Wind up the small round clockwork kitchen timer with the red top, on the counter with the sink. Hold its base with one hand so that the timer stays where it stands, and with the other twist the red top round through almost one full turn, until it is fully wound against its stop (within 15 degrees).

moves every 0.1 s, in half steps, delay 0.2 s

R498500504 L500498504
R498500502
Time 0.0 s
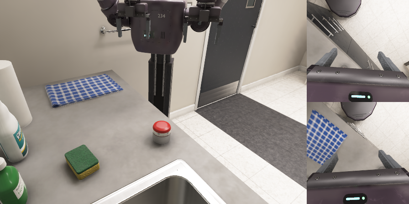C532 R481553463500600500598500478110e422485510 L548553447499600500598501478110e601482503

R498498502 L498500502
Re499496494 L498498502e499494492
R498498502
hold
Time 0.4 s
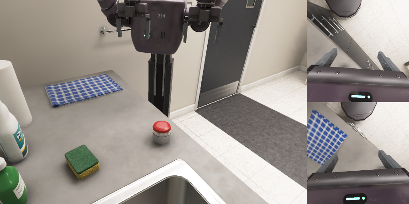C532 R481553463500600500598500478110e422485510 L548553447499600500598501478110e601482503

hold
hold
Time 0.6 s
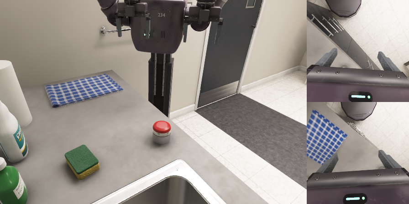C532 R481553462500600500598500478110e422484510 L548553447499600500598501478110e602481502

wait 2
R500494504 L498494502
R500480504e502482498 L500482502e496482498
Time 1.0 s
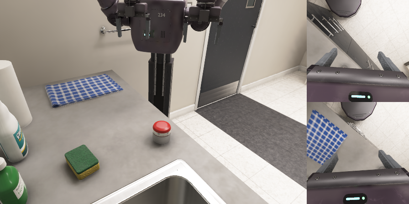C532 R480553462500600500598500478110e422484510 L548553447499600500598501478110e602481502

R500464502e502466496 L500466504e498464498
R498454502e502458496 L498454504e496456498
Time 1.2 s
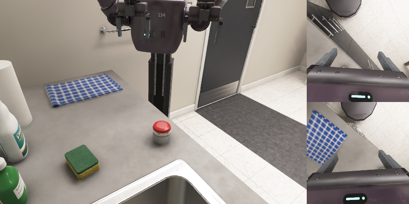C532 R481552463500600500598500478110e422484510 L548552447499600500598501478110e601481502

R498454504e502458498 L498450504e494456497
R500456504e502458498 L500454504e496458498
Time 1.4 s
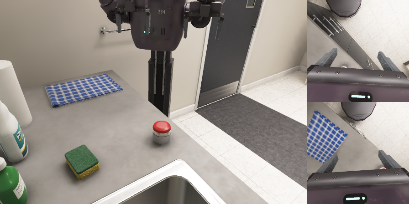C532 R481547462500600500598500478110e422480510 L548548447499600500598501478110e601477503

R500466502e500462496 L500466502e501462494
R500484502e499478494 L500484502e501476492
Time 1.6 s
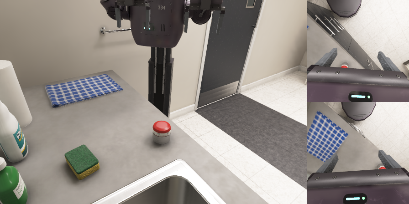C532 R480542463500600500598500478110e422475510 L548542447499600500598501478110e601473503

hold
hold
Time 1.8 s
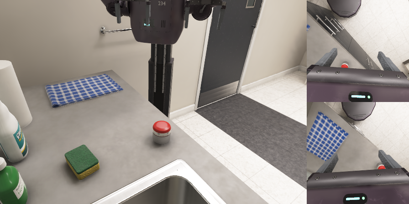C532 R481538463500600500598500478110e422471510 L548539447499600500598501478110e601468503

R498498504
hold
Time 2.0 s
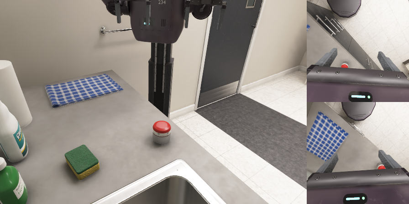C532 R481539462500600500598500478110e422470509 L548539447499600500598501478110e602467502

R498498504500498500476 L498498504500500500470
R498502500498488500500e501496506 L494500497499498508500
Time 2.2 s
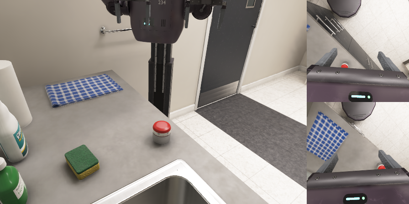C532 R481539462500600500598500478110e422470509 L548539447499600500598501478110e602467502

R498508496494474499500e499492514 L491504489498496518500
R501516490490458499500e490502505 L488508477497492530500
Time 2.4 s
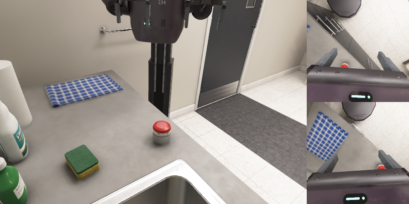C532 R480539462500600500598500480110e422470509 L548539447499600500598501478110e602467502

R503520484488444497500e484510499 L485510467497488540500
R504524478486436499500e482510498 L483510458496484548500
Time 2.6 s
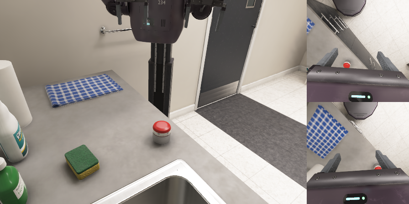C532 R480540461500600497600499492088e422469511 L546540445490600500598510480099e605470502

R504526476484432499500e484510501 L482510454496484552500
R504526478482432498500e482510500 L482508454494484552500
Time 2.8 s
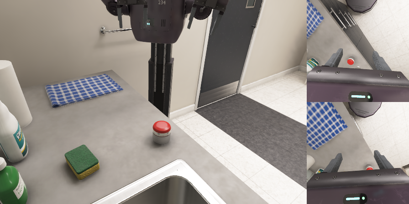C532 R481543459502600493599499516086e420470511 L545541440474596498596526485080e612477500

R504526480482432500500e482512500 L482506456494482552500
R504526480482432500500e482512498 L482506456492480549500
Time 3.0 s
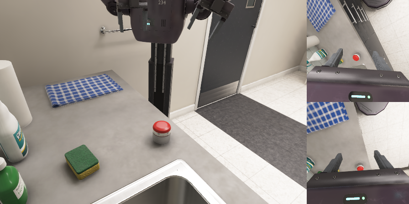C532 R482546456505599488591500541086e418471511 L543543435455589494589544491080e621488499

R504528478480432502500e484514497 L486508455492480547500
R504528476480432502500e484512497 L488508453490478547500
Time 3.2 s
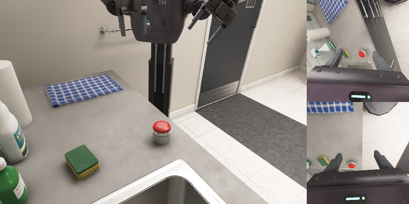C532 R482549454509598483577504563086e416472512 L541544429439578488579561496080e628500499

R506526476480432502500e486514495 L488508453490474547500
R508528477478432504500e489514493 L486510451488470547500
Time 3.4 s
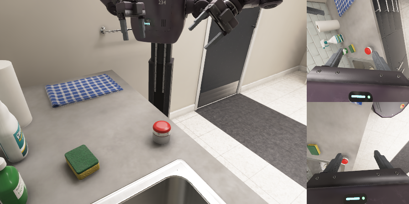C532 R483552451513597478558510581086e414474511 L540545424427566480567574499080e632513500

R508528477475432506500e491514493 L486512449488466547500
R506528476475434506500e493514491 L487516445490460549500
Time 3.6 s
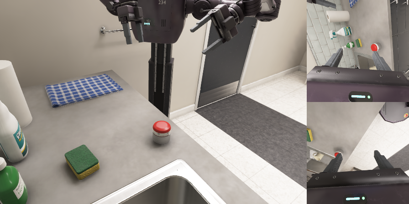C532 R484556448518595475535517592086e412475511 L539546418419551470552585503080e634527501

R508528477475434506500e493514487 L485520441494452552500
R508530475473434508500e495514486 L483526440498446550500
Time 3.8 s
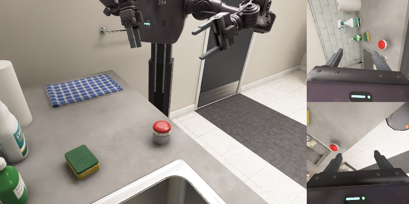C532 R485559445523593472510527596086e411477511 L538548411417534457535593505080e634541504

R508530473471436510500 L483528440502444546500
R510532473471438510500 L483532442509444539500
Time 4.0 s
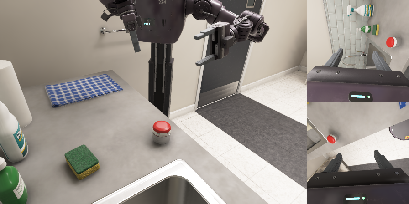C532 R486562442528591470485536592086e410478510 L536551404421517440515598509080e631553508

R511532471471438510500 L481534446516448529500
R511532471469440511500e508512479 L476536450522450524500
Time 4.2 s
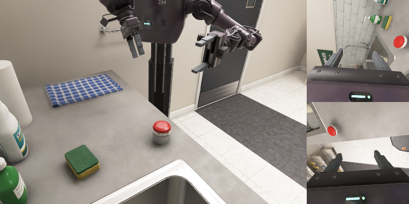C532 R488566438532589467462544581086e409480508 L535554397434506425496599512080e627564509

R513532469465440513500 L474540452528454520500
R515534469463442513500e497534470 L474542456535458515500e398566445
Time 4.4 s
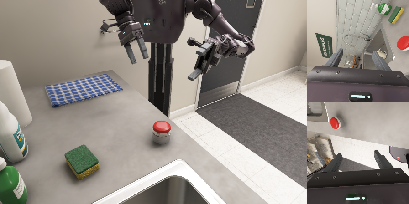C532 R489570435537586466443550565086e409482506 L533559391449506414483597517080e619574507

R515536467463444513500e487550467 L472540457541460514500e372566447
R513538465461446513500e489550467 L467542461547462512500e360552442
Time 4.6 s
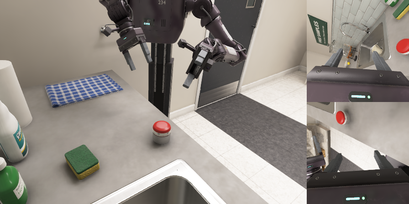C532 R491574431541584463428554543086e411483504 L530564386464514408472593525080e610582502

R513538463457448512500e491552469 L465546467551466510500
R515540461455454512500e487564469 L466546473556466507500
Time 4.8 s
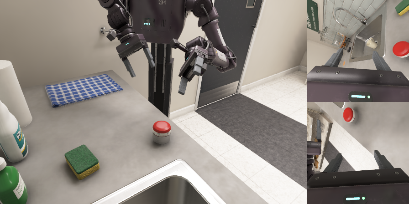C532 R493578427545580460418555518086e409488500 L527569381477528407462586535080e596590496

R520540458453458512500e483580468 L472544480560468503500
R520544454451466512500e491578469 L473542488562472501500
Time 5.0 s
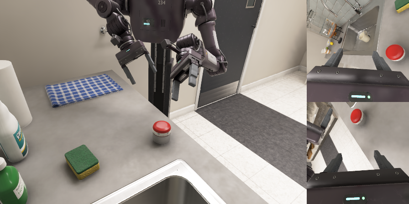C532 R494583422549575456415552493086e408493497 L522574377487546412454576546080e583592489

R518546451447474510500e496582472 L474540498562476499500
R520546452447482510500e509576471 L475536508562482499500
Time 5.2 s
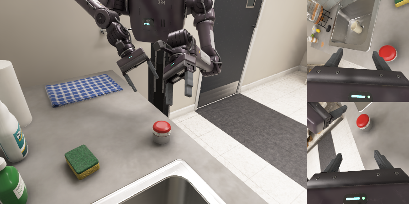C532 R496587417553569451415545472086e406502493 L519579374496565424447563557080e573589480

R518544449451494510500e519574469 L477534514560486499500
R518542451455504512500e525582470 L478532518558490501500
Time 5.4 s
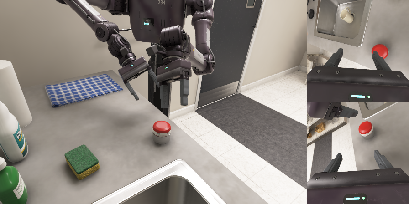C532 R498593411555561443417534456086e406510490 L516584374502581442442549566080e562585473

R516542453459512513500e533580469 L480528520554492505500
R512536459465514511500e538572473 L482524523546496506500
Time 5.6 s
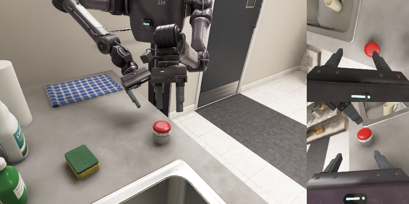C532 R500598405553552433416522451086e408518487 L513587375504592462439533572080e552579468

R509526469473516512500e534562483 L486520521538498505500
R506516480481514508500e527546488 L491512515526498504500
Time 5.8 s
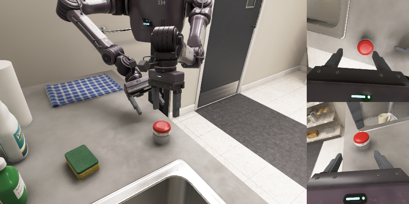C532 R501603400547544424413511452086e411527484 L510591378503598481437516576080e545573465

R505508490488508505500 L495506512514498503500
R502504496494504501500 L499502508508500503500
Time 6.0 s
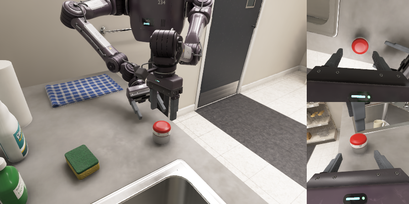C532 R502606396541539417410503457086e415533482 L509593379501600495436505577080e541569463

hold
hold
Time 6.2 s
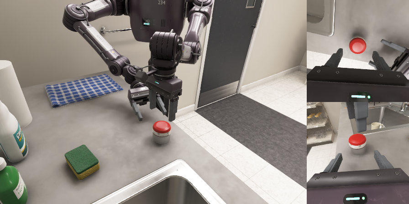C532 R502607395538536415409500459086e417536481 L508594380500600499436501577080e540567462

hold
hold
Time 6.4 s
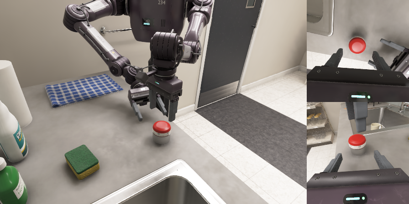C532 R502607395538536415409501459086e417537481 L508593380500600500436500577080e539566462

L502498504
R502498504
L502498504
hold
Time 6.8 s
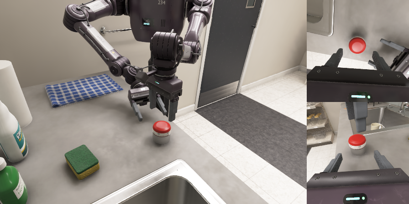C532 R502607395538536415409501459086e417537481 L508593380500600500436500577080e540566462

L502498504
hold
R502500500 L502500502
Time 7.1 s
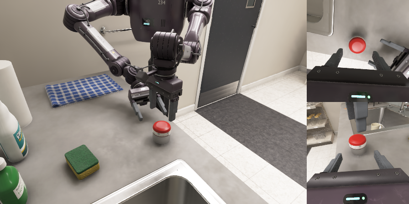C532 R502607395538536415409501459086e417537481 L508593381500600500436500577080e540566462

R505504492 L502506502
R507512485 L502516502
R512520473 L504526502500500498500
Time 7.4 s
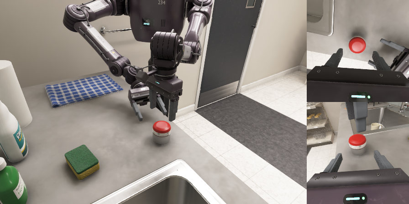C532 R502607395538536415409501459086e418537481 L509594381500600500436500577080e540567462

R517524463500500502500 L504534502
R520520460 L502536502
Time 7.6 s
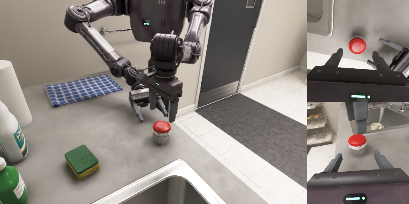C532 R503608393538536415409501459086e419538480 L509595380500600500436500577080e540567462

R520518460 L502534502
R517512463 L502530502
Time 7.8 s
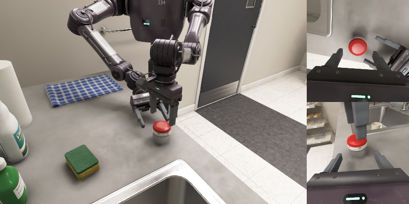C532 R505611389538536415409500459086e423541479 L509599380501600500436500577080e540568463

R514506473498500500460 L502524504500500500460
R510504483498500500460 L500514504500500500460
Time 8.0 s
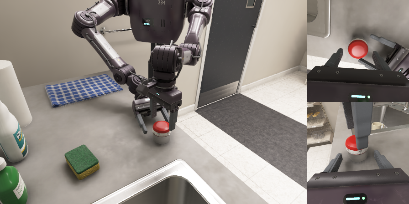C532 R507614384538536415409500459086e427543477 L509603380501600500436500577080e540569463

R505502490500500500460 L500506504500500500460
L500502504
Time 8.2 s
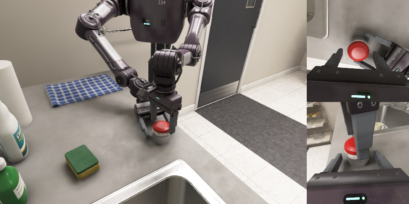C532 R509615380538536415409500459086e431545477 L509606380501600500436500577080e541570464

R498498502500500500460 L500500504498500500460
R498498504500500500490 L500500504498500500490
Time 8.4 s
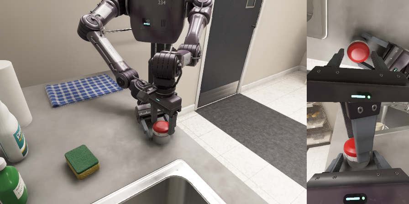C532 R510615379538536415409500459072e433546477 L509607380501600500436500577066e540570464

R498498504500500500490 L500500502500500500490
R500498504500500500490 L500500502500500500490
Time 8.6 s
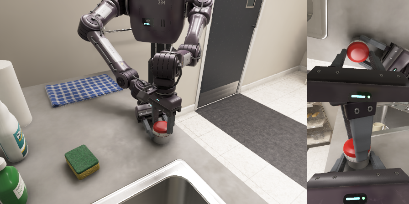C532 R510615379538536415409500459061e433546476 L509607380500600500436500577061e541570464

hold
hold
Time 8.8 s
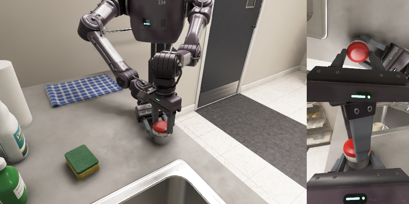C532 R510615379538536415409500459061e433546477 L509607380500600500436500577061e541570464

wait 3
L500500502500514500500
L500500502500530500500
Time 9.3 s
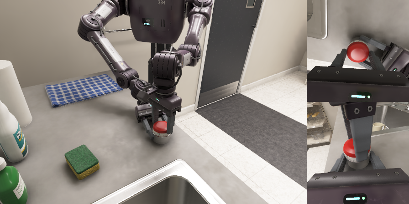C532 R510615379538536415409500459061e433546476 L509607380500600500436500577061e540570464

L500500502500550500500
L500500502500570500500
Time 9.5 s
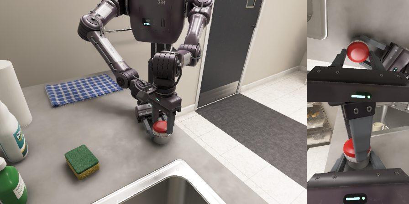C532 R510615379538536415409500459061e433546476 L509607380500600500439500579061e540570464

L500500502500590500500
L500500502500604500500
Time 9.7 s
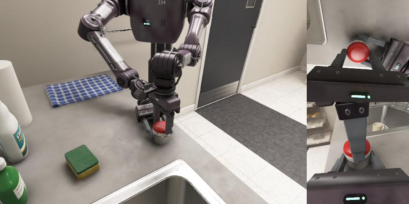C532 R510615379538536415409500460061e433546476 L509607380500600500454500589061e540570464

L500500504500608500500
L500500504500610498500
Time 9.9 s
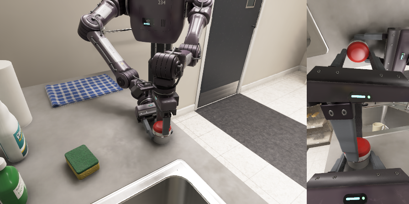C532 R510615379538536415409500460061e433546476 L509607380500600500485500599061e540570464

L500500504500610498500
L500500504502608500500e502472480
